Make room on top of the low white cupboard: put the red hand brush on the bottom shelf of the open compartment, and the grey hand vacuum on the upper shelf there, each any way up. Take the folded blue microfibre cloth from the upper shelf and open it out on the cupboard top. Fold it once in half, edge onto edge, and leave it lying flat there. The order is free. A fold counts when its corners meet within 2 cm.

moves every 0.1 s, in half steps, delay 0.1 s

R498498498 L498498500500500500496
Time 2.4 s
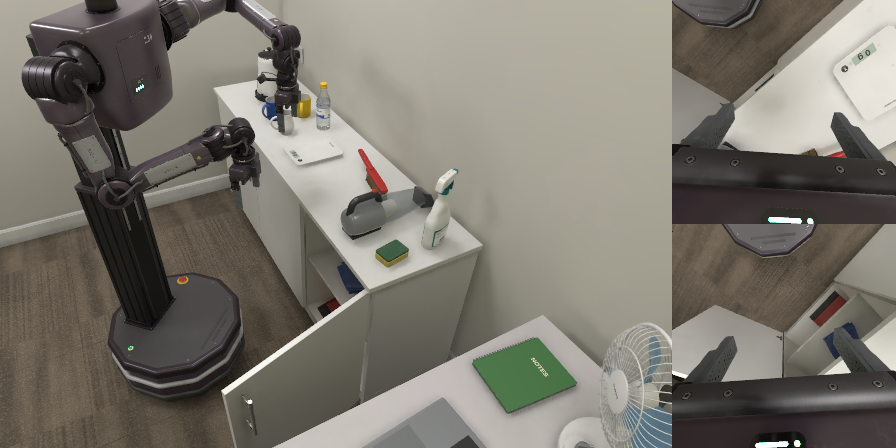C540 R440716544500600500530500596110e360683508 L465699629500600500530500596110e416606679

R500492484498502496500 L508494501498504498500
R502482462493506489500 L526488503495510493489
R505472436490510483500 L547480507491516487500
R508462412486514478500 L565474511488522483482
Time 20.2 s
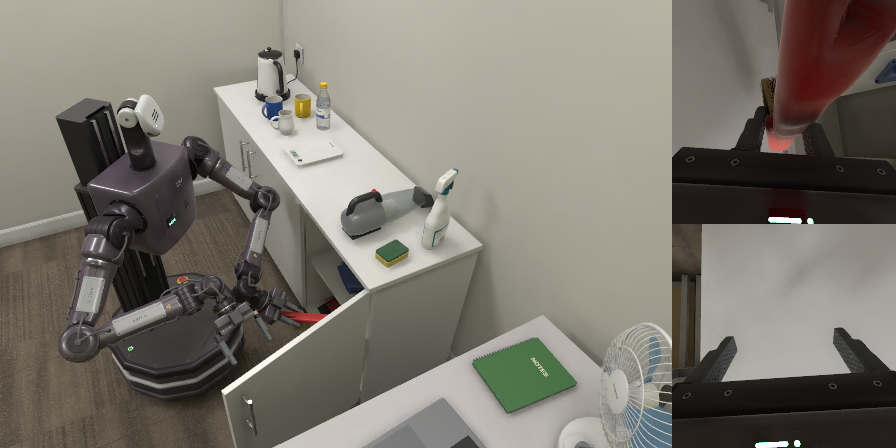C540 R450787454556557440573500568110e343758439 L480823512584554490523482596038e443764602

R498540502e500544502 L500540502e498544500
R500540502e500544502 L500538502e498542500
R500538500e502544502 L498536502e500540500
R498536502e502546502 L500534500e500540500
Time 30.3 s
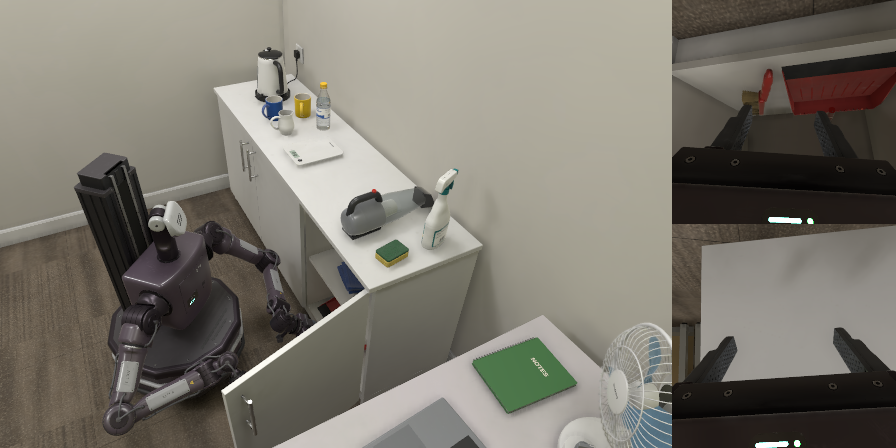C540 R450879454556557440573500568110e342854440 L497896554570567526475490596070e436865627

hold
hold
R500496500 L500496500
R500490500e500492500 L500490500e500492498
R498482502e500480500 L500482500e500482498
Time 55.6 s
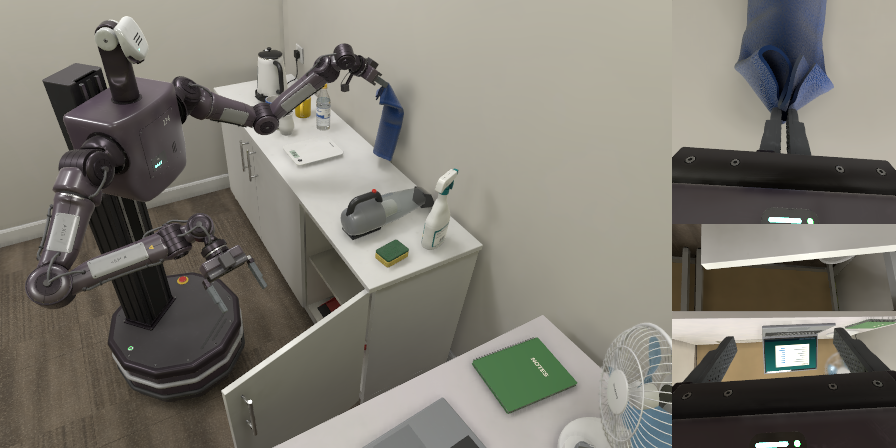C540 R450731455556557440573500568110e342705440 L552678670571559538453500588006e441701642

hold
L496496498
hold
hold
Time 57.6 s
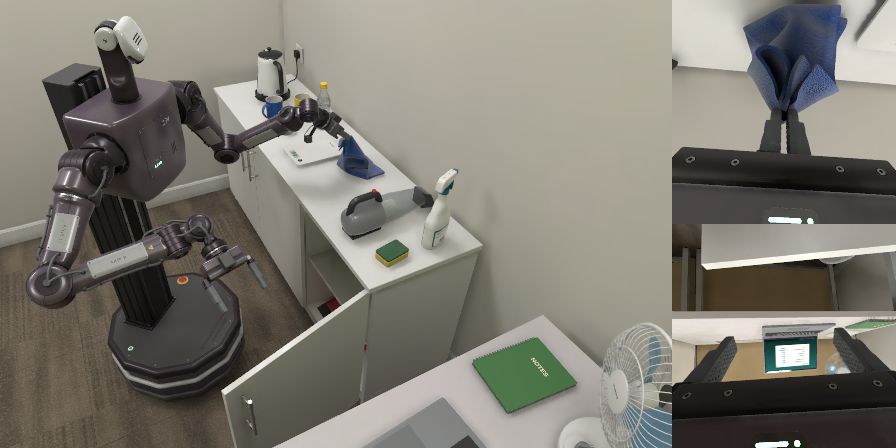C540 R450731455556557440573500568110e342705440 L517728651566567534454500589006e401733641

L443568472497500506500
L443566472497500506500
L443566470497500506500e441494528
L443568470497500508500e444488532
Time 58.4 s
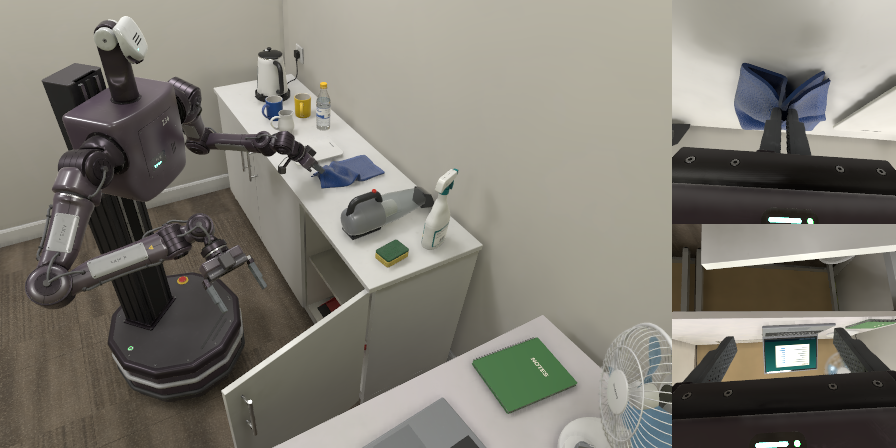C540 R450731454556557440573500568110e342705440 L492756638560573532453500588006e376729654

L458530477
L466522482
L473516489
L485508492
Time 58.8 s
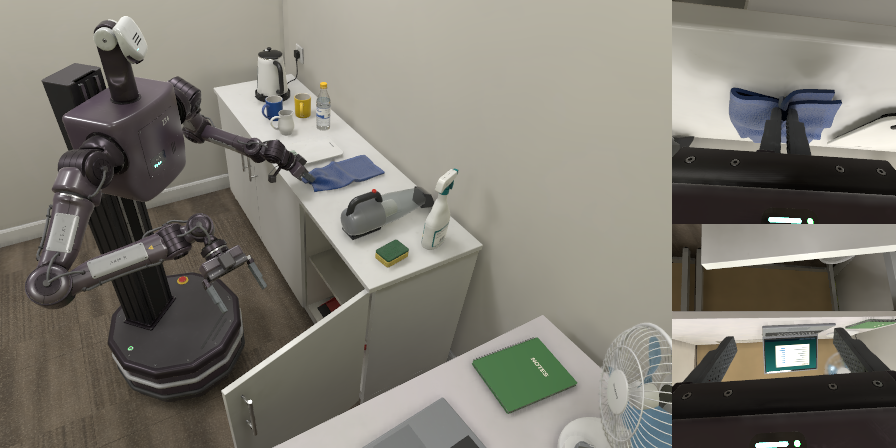C540 R450731454556557440573500568110e342705440 L485761634560574532453500588006e374723661

hold
hold
hold
L490500497
L481502492
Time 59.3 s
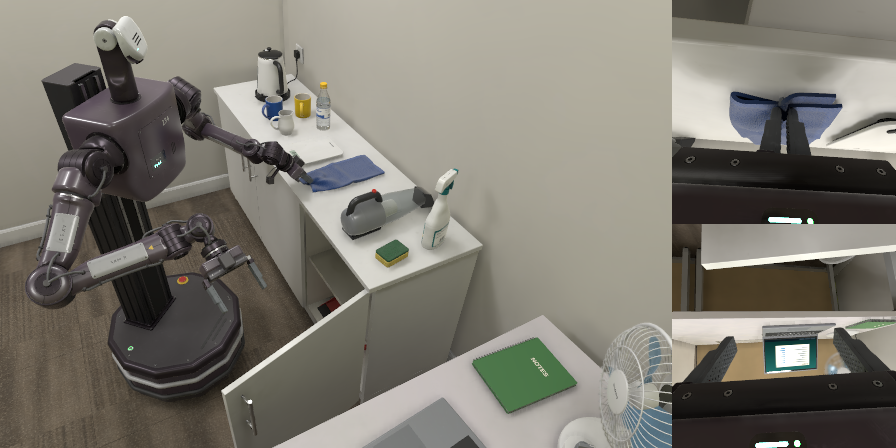C540 R450731454556557440573500568110e342705440 L484761634560573532453500588006e374721663

L479502490
L479502492500500502538
L487502494
hold
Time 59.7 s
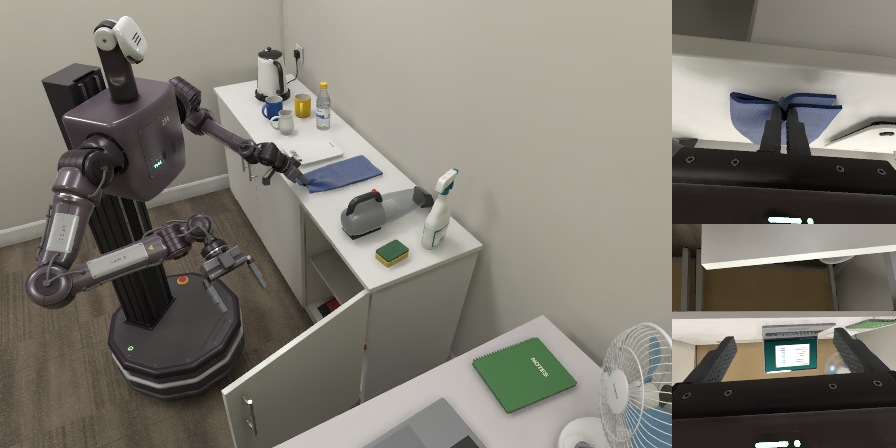C540 R450731454556557440573500568110e342705440 L480761632560574531453500588006e375717667

hold
hold
hold
hold
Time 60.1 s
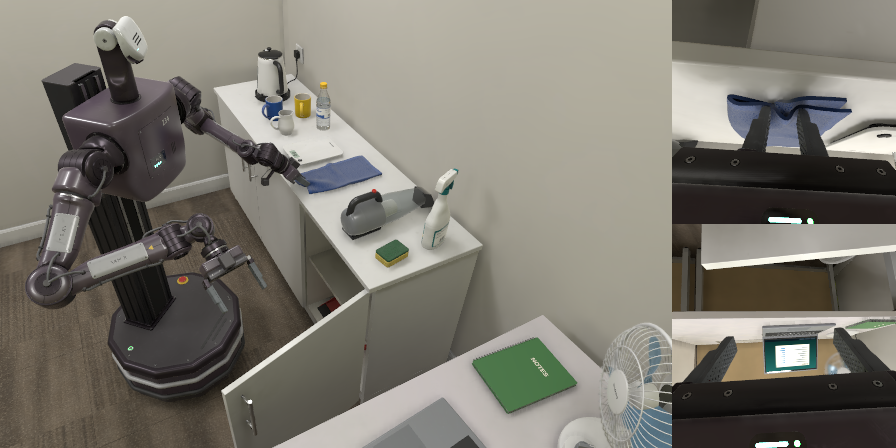C540 R450731454556557440573500568110e342705440 L480762631559574531453500588043e375717667

hold
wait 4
L500500502
hold
hold
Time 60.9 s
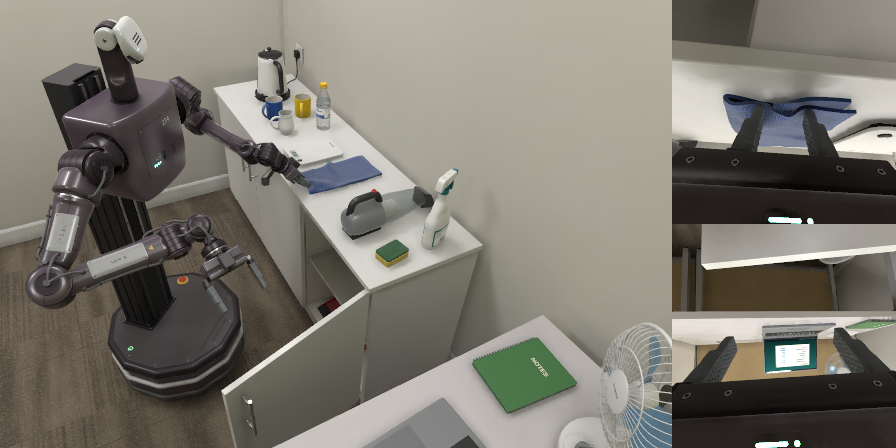C540 R450731454556557440573500568110e342705440 L480762632559574531453500588044e374717667

L498498502
hold
L498494500
L502474496
L509450491500500498505
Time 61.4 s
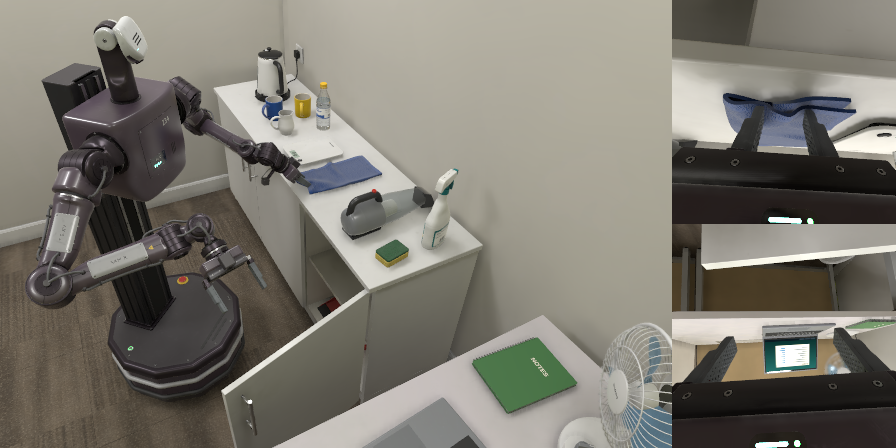C540 R450731454556557440573500568110e342705440 L480761632559574531453500588044e374718666

L521428474
L533418455500500498514
L545424439500500496500
L550434429501500494515
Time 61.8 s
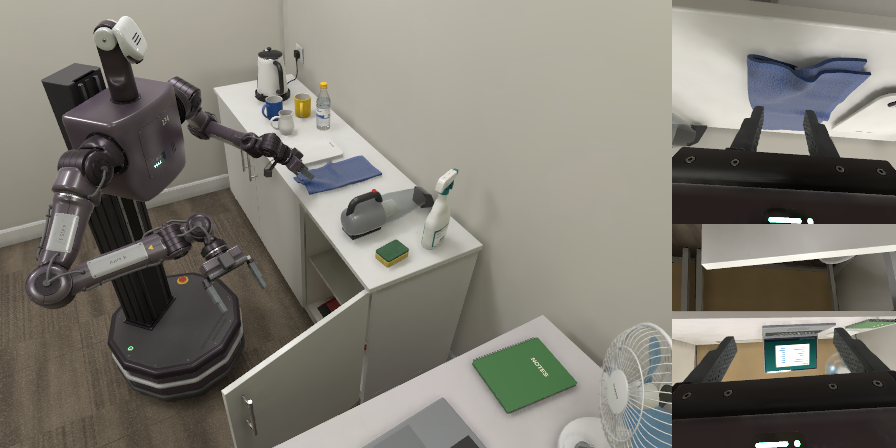C540 R450731454556557440573500568110e342705440 L486745624561573531453501588057e388721663

L551438425501500494500
L551440423501502494506
L553442423501502494500
L557446422501500492500
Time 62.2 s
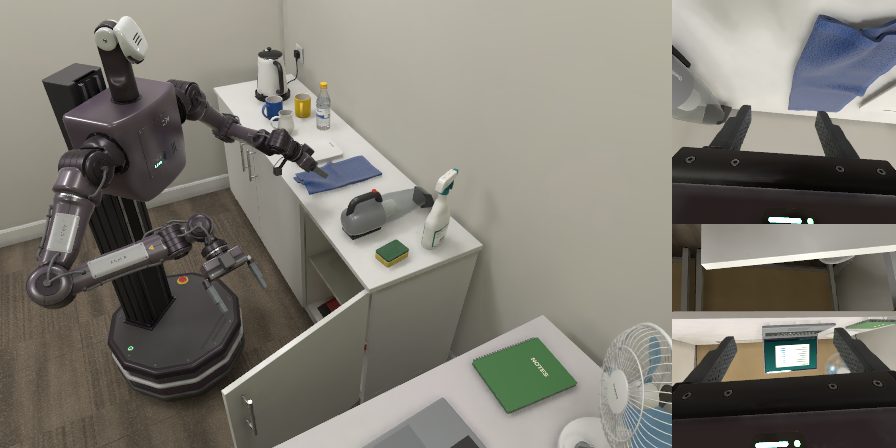C540 R450731454556557440573500568110e342705440 L496734610563570532453501588073e406721658

L561456420503498488500
L565464419507498487500
L569470419510498485500
L571474419510498483503
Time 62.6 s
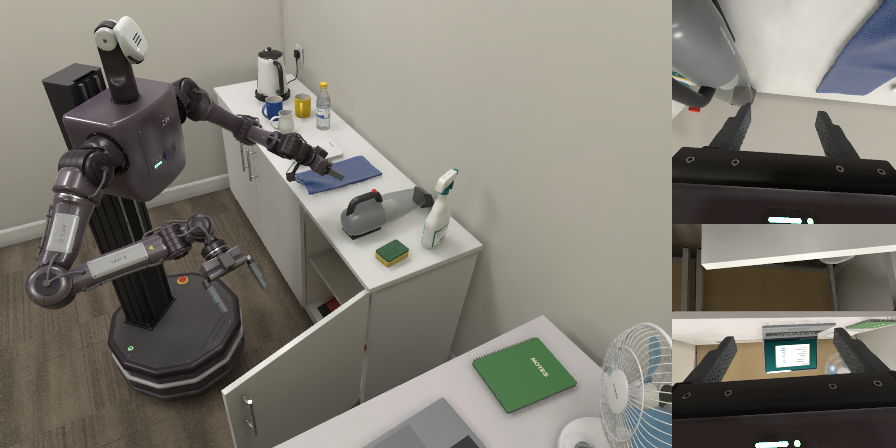C540 R450731454556557440573500568110e342705440 L512723590569563537452501588073e433712643

L571476419510498483500
L567476421508496483500
L556480434508498485500
L539486452505500489500
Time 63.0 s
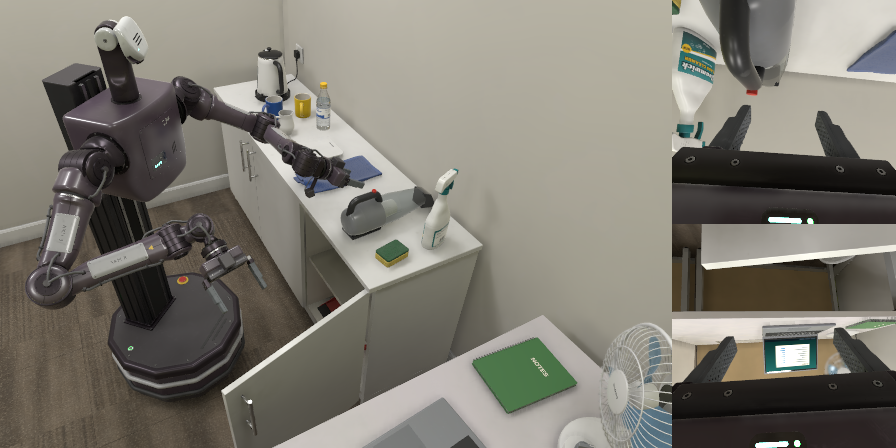C540 R450731454556558440573500568110e342705440 L527718572574550544449500586076e447701627

L521492476
hold
hold
L498500502500500500500
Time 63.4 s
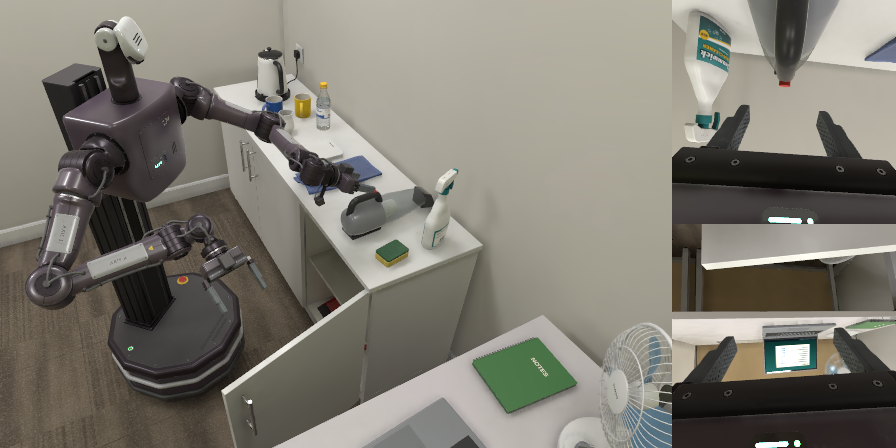C540 R450731454556558440573500568110e342705440 L532717568576547545449500586076e449699624

hold
hold
hold
hold
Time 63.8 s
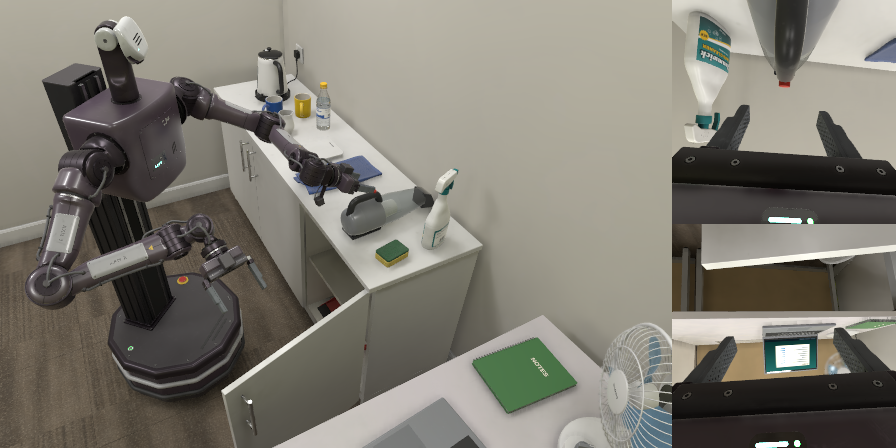C540 R450731454556558440573500568110e342705440 L531717568576547545449500586076e449699623

hold
hold
hold
L498500504
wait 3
L506510505
L511522507
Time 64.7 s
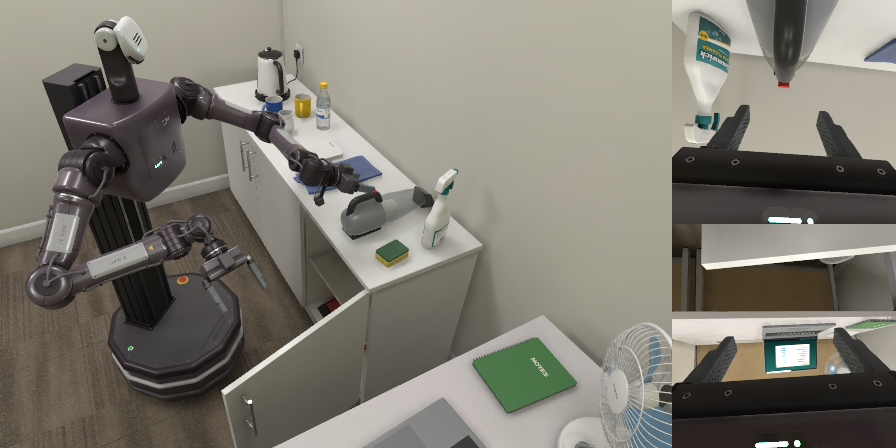C540 R450731454556558440573500568110e342705440 L532718568576547545449500586076e449699624

L515534512
L519542512500498500500
L523546515
L521544512
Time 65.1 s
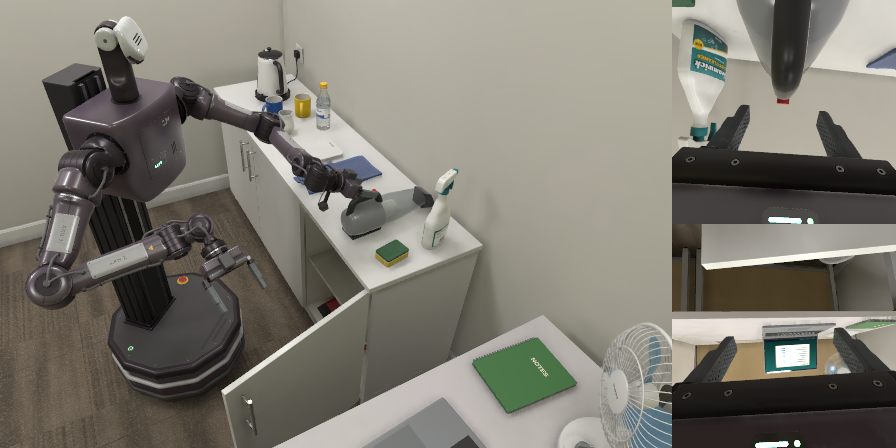C540 R450731454556557440573500568110e342705440 L535725570575547546448500585076e448700623

L517536512
L511526509
L506512505
L500502502
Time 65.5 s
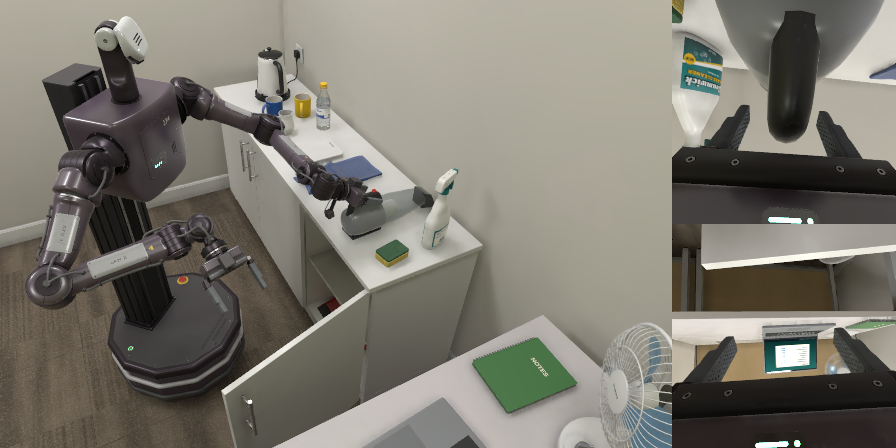C540 R450731454556558440573500568110e342705440 L539733572575547546448500585076e448701622

hold
L498498502500498500460
L500498502500498500460
L500498502500500500460
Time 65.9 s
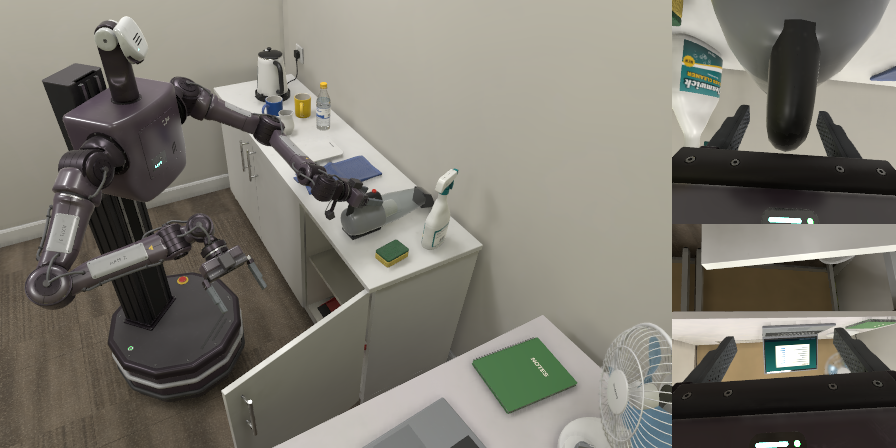C540 R450731454556557440573500568110e342705440 L540734572575547547447500585076e448701622

hold
hold
L498498502498500500460
L498498502498500500460
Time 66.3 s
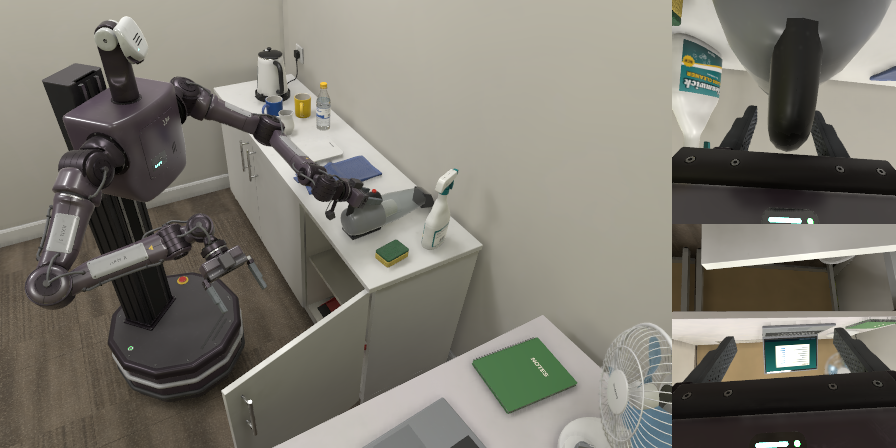C540 R450731454556558440573500568110e342705440 L540734572575547547447500585052e448701622

L498498502500500500463
hold
hold
hold
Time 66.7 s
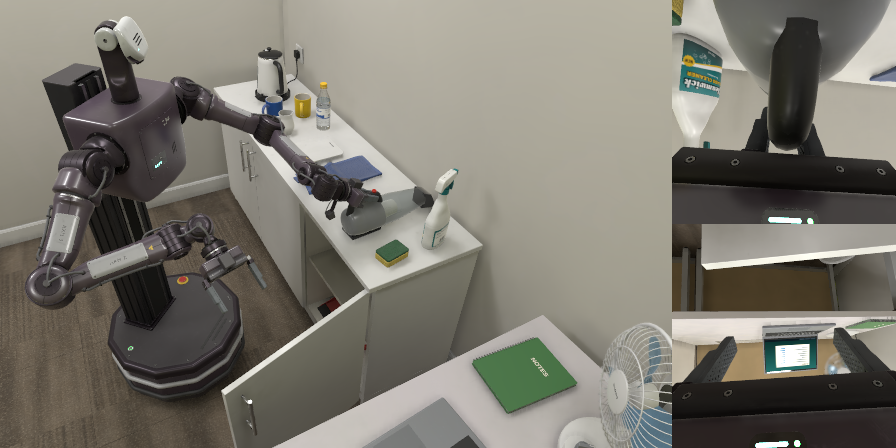C540 R450731454556558440573500568110e342705440 L540734572575547546447500585025e448701622

hold
L498496502
L494476499500500498500
L490454497502500496500
L489436495
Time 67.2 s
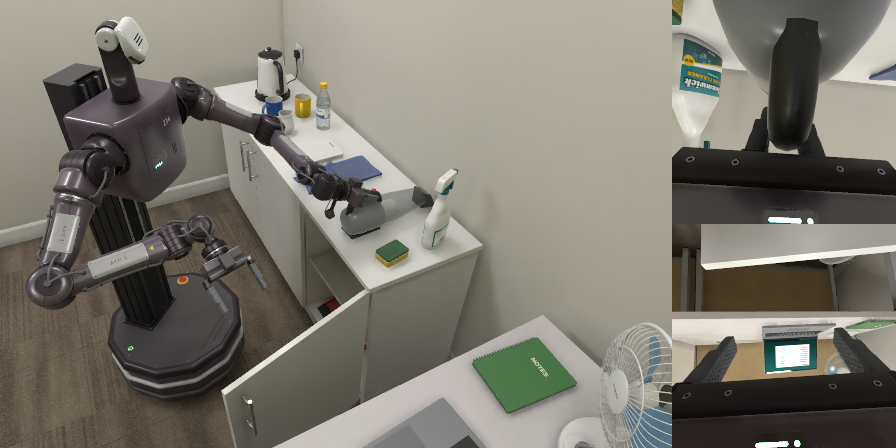C540 R450731454556558440573500568110e342705440 L539730572575547546448500585025e448700623

L485434494503500492500
L488456497
L496480500
hold
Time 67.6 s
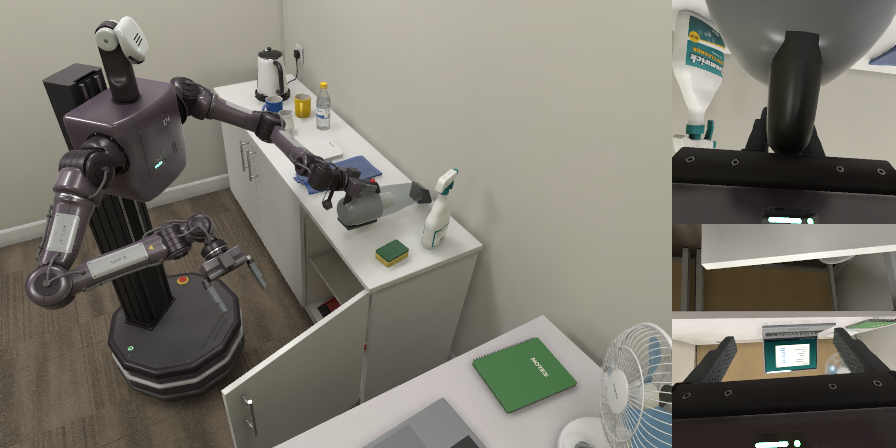C540 R450731454556557440573500568110e342705440 L537722571576546546448500585025e449699623

hold
L496492500
L496492500503500494500
L493490505503504494500
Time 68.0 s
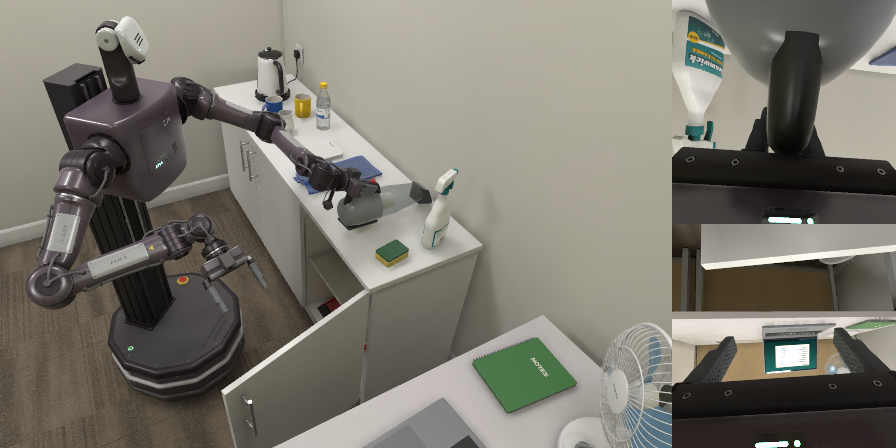C540 R450731454556558440573500568110e342705440 L538723571576546547447500585025e449699623

L489488513503514494500
L481486522502522496500
L474484531502530496500
L472482535502534496500
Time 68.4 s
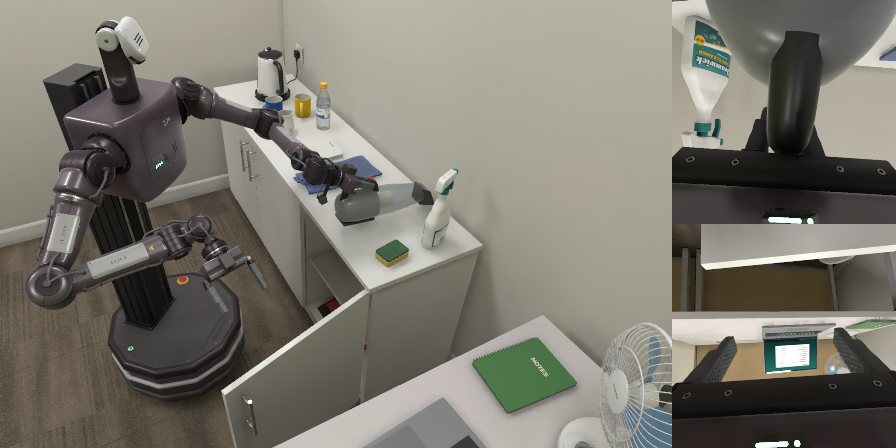C540 R450731454556558440573500568110e342705440 L535721574581546536460500592025e446700631

L470482535504536496500
L470482533502534496500e448512571
L470478531500534496500e444510566
L470476533501534494500e445498564
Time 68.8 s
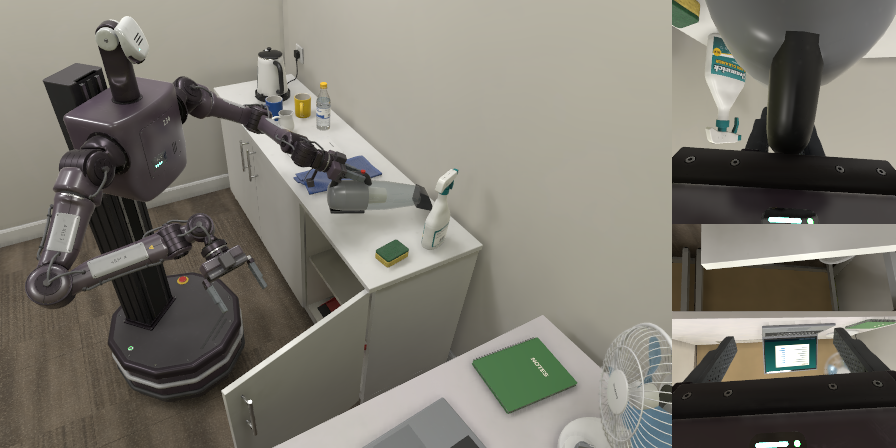C540 R450731455556557440573500568110e342705440 L528720582588547507492500600025e430706653

L472472535501532494500e453480565
L472470535501534494500e456458568
L470470535501534492500e456438570
L466474532501534492500e454422571
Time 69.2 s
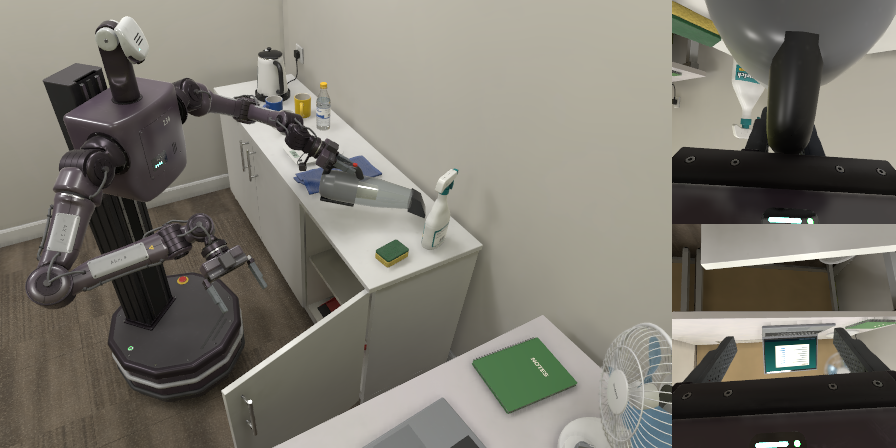C540 R450731455556558440573500568110e342705440 L523717589587547485517500598025e421703664

L459482526501534494500e453410565
L452490515499534494500e456392555
L447496506499534494500e467362541
L438504495498534496500e484354518
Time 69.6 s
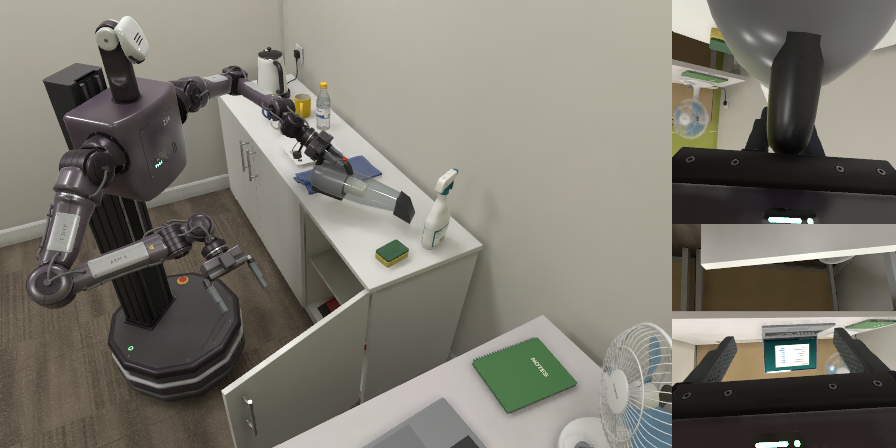C540 R450731455556557440573500568110e342705440 L513717593580545461544500590025e411682680

Re504504502 L431508488498534496500e492372499
L426512482497536494500e495408491
L425512484497536494500e497440488
L423510484497534494500e497462492
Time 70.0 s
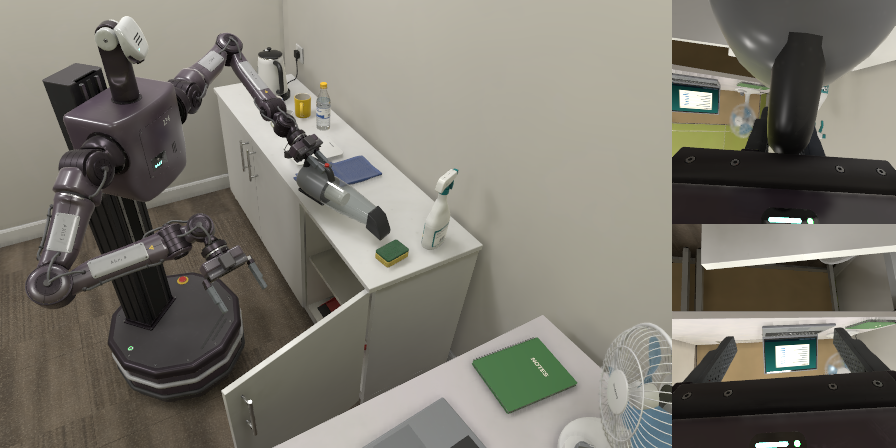C540 R450731454556557440573500568110e342705440 L496722589564543436571500571025e407650680

L423514484495534493500e501480494
L424514482495536493500
L422520481494536495500
L424528480494530495500
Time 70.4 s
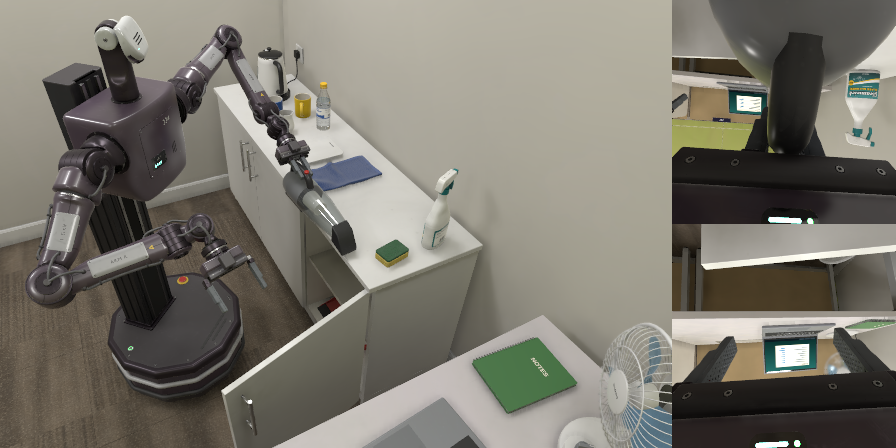C540 R450731455556557440573500568110e342705440 L479727586544541420588500548025e408646679

L430548480494520495500
L448568482496506496500
L470582485496490498500
L487586487496478498500
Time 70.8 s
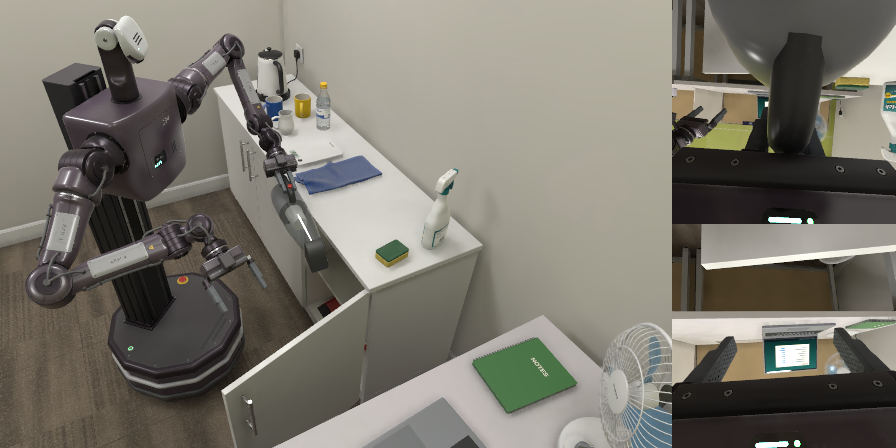C540 R450731455556557440573500568110e342705440 L468743582540540417590499543025e408660682

L495588487496472500500
L501588490496470500500
L503590492498470500500
L503588492498468500500
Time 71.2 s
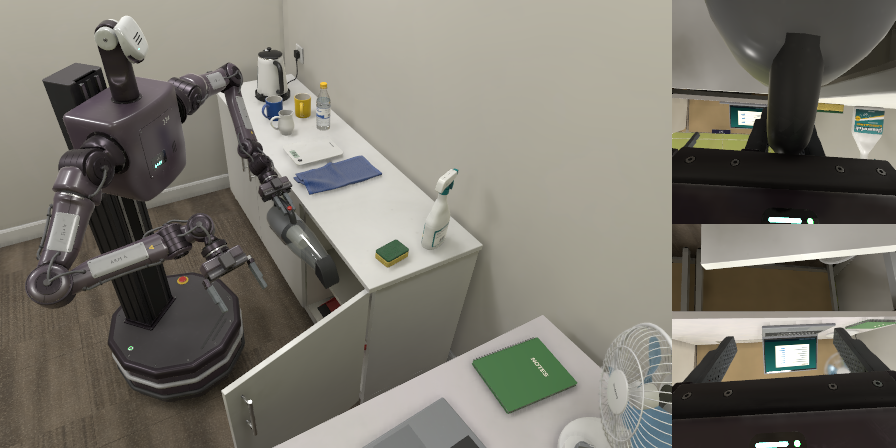C540 R450731455556557440573500568110e342705440 L468764580558541429578498562025e402687681

L503588490496468500500
L503590490496470498500
L501590492498470498500
L501580492498472500500
